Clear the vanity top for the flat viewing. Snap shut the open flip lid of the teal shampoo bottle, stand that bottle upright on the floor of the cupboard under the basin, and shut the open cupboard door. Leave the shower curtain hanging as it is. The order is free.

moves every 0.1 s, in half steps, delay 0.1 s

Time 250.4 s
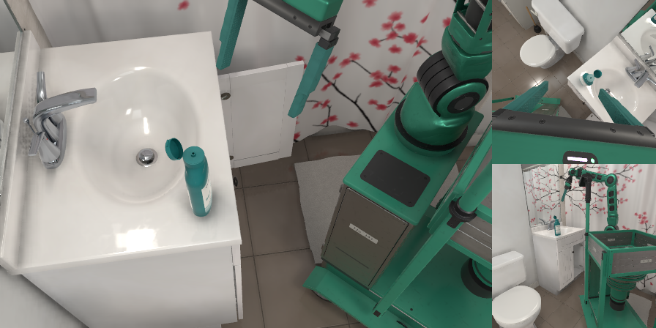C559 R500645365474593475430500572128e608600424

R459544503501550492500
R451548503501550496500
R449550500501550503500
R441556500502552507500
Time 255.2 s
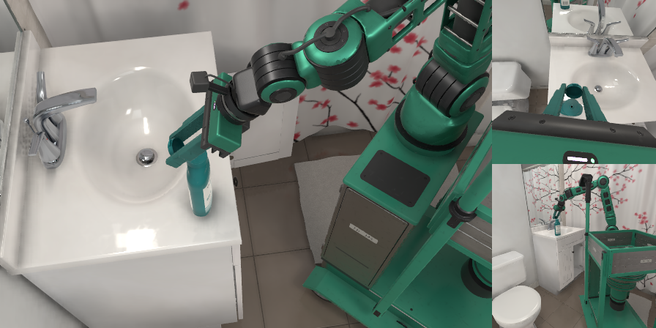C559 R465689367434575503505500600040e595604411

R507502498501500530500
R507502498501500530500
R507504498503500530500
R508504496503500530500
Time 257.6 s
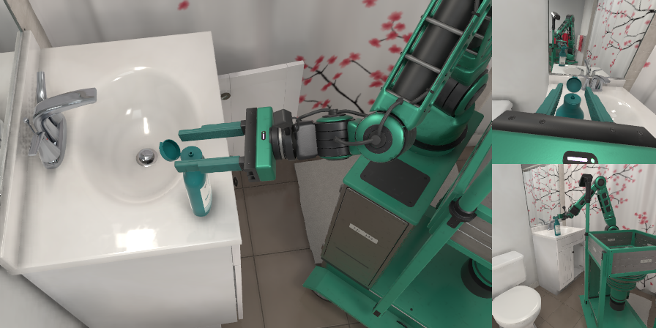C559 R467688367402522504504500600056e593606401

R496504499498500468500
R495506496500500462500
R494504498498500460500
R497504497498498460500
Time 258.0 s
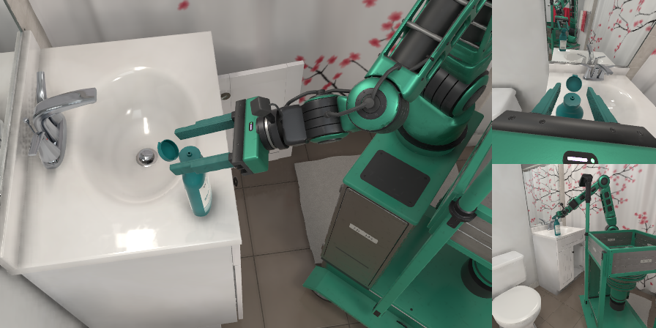C559 R465689367412547504505500600066e598603409

R496502499498498460500
R496502499498500460500
R497502497498500460500
R499502497498500460500
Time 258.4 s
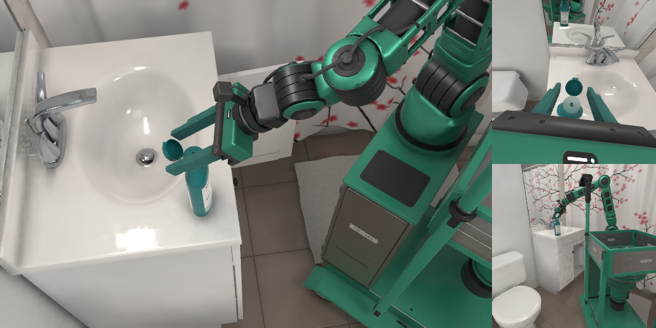C559 R464690367429571503504500600066e596603411

R498500499498500460500
R498502499498500460500
R498500499498500460500
R501500498497500459500
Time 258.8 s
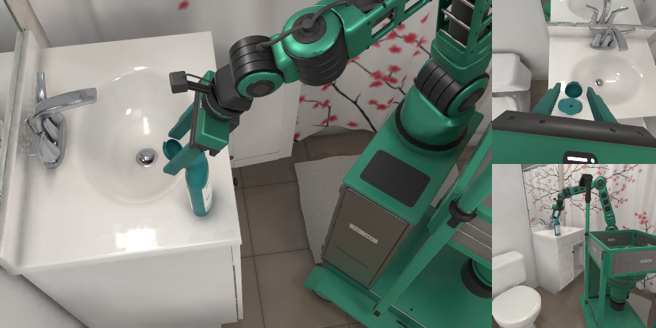C559 R464690367449586503504500600066e590605410

R501500498498500460500
R501498498498500461500
R501498496498500468500
R500498500500500475500
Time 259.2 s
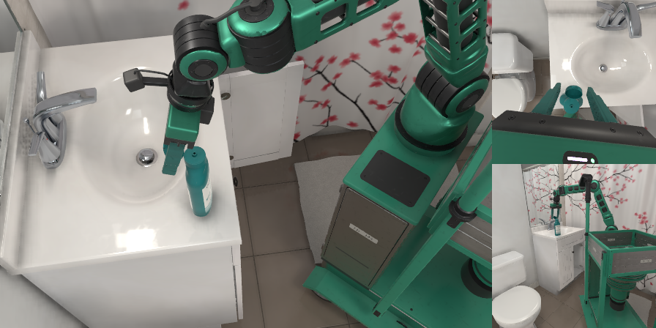C559 R463690367476597501504500600066e577610406

R501500498501500485500
hold
hold
hold
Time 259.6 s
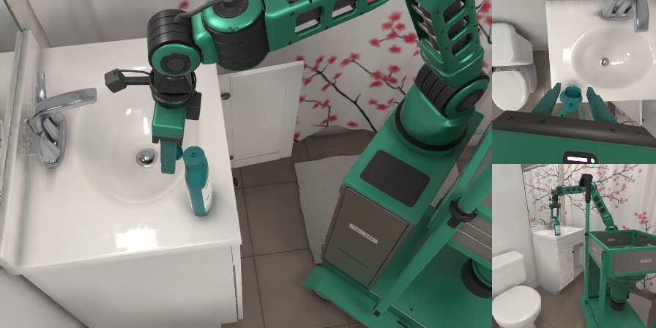C559 R463690367485599501504500600066e570614403

hold
R503498497500500500462
hold
hold
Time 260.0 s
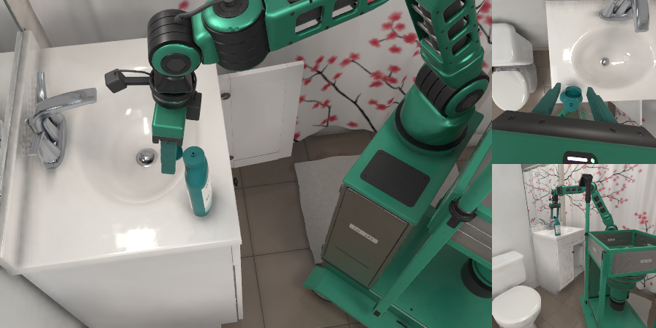C559 R463690367485599501504500600066e570614404

hold
hold
hold
R501498498499500502500
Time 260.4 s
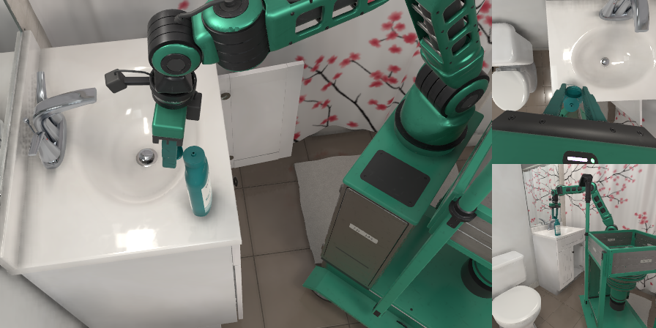C559 R463690367485599501504500600040e570614403

R501498498499500508500
R503498497499500515500
R503498497500500519500
R503498497501500523500
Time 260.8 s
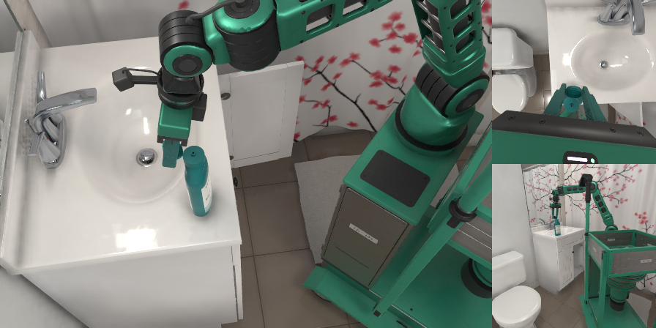C559 R463690367476597501504500600040e575611405

R503498497500500525500
R503498497501500528500
R503498499500500527500
R504498499500500525500
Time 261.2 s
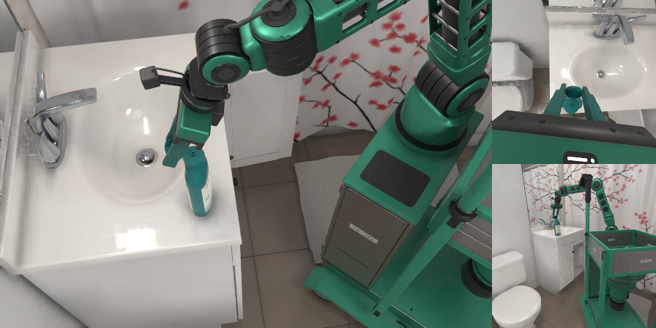C559 R463689367460591502504499600040e583608407

R505500497500500525500
R506500496502500526500
R505500497500500525500
R504502499500500525500
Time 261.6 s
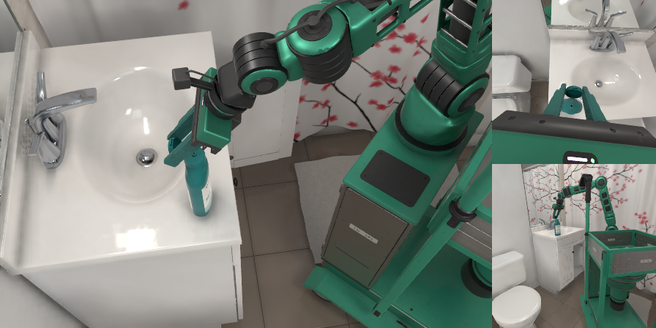C559 R464688367443582503504500600040e591605410

R505504497501500521500
R505504497501500517500
R503506499499500508500
hold
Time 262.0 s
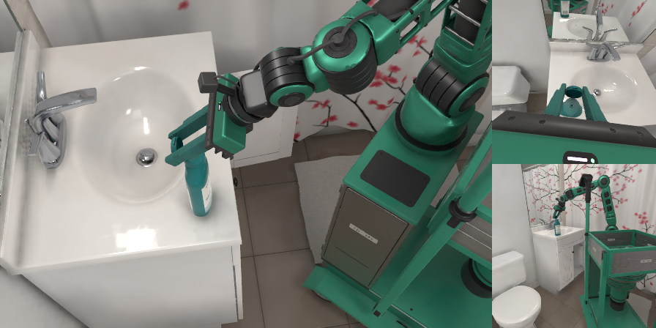C559 R464687367430572503504500600040e596603412

hold
hold
R503508499500500506500
R505506497499500515500
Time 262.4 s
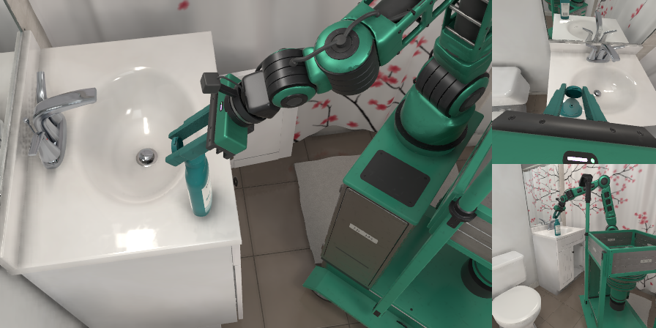C559 R464687367428570503504500600040e597603412

R507506498501500521500
R505506497500500525500
R507506498501500528500
R507506498501500528500
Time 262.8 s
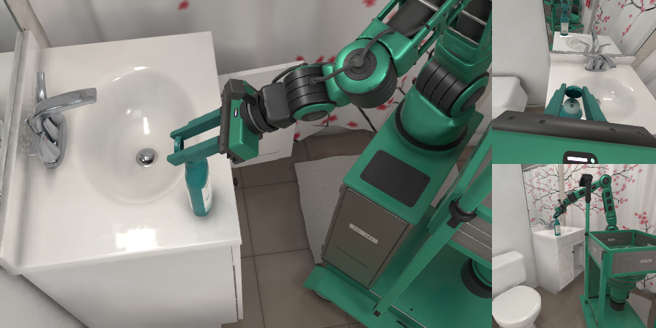C559 R465686367416554503504500600040e600602412

R507508498501500528500
R506508500500502525500
R506510500501502523500e473510466
R507510498503502524500
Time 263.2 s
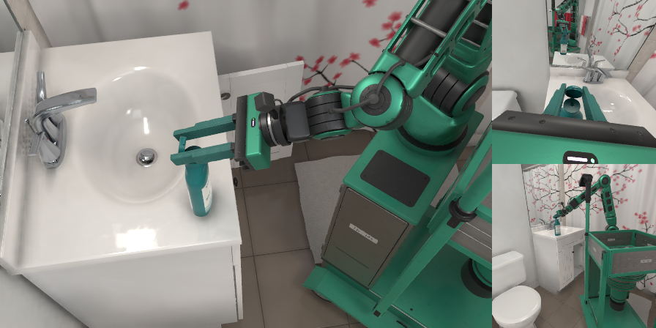C559 R466686367407536503504500600040e599603410

R509510499503502524500
R506512500503502518518
R504512499501500509500
hold
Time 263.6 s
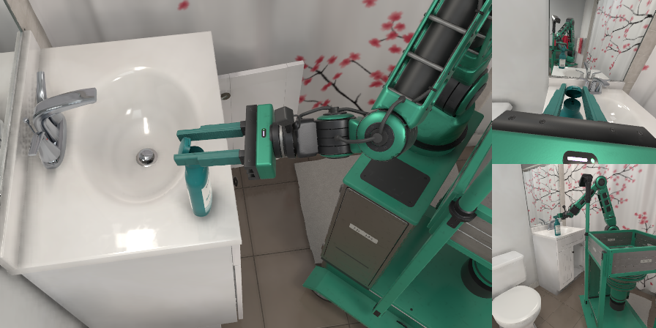C559 R467685367402518504504500600040e594606401

hold
hold
hold
hold
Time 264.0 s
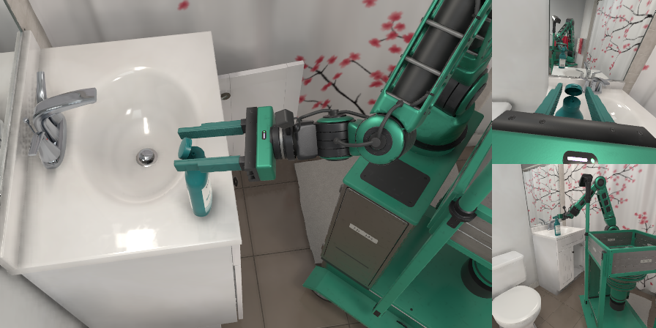C559 R467687367402518504504500600058e593606400

hold
R501490498499502491500
R501480498499502483497
R501472498500500481500
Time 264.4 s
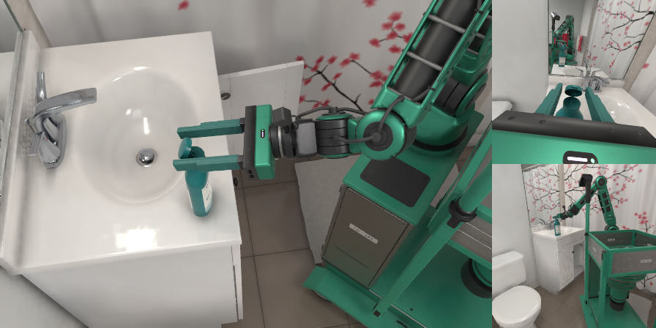C559 R467685367403524505505500600058e596605404

R501472498501498479500
R501470498499498479500
R501470498499500479500
R499476496498500480500
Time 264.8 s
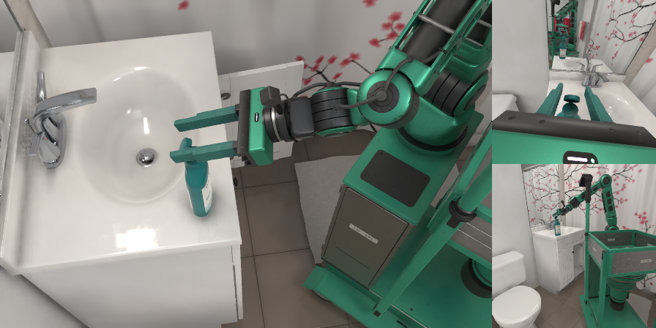C559 R466680367407536504504500600055e601603410

R501478496499500483500
R501488498
R503494499
hold
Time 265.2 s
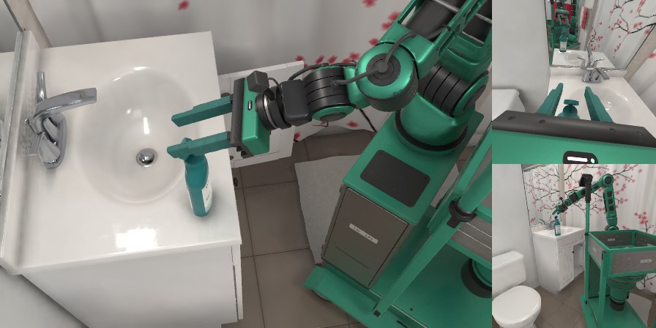C559 R466676367411545504505500600055e604602413

R503498499500500500460
R501500496500500500460
R501498496500500500460
hold
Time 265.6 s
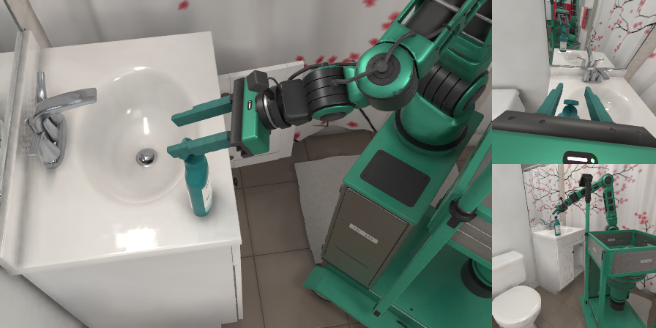C559 R466676367411545504505500600045e604602413

R503498499500500500460
R503500499500500500485
hold
R507508498500500494500
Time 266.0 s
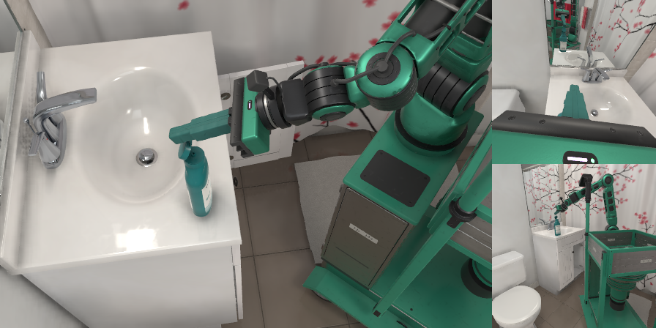C559 R466676367411545504505500600000e604602413

R513516498500500487500
R514516496501500485500
R514514496501500485500
R514514496498500487500
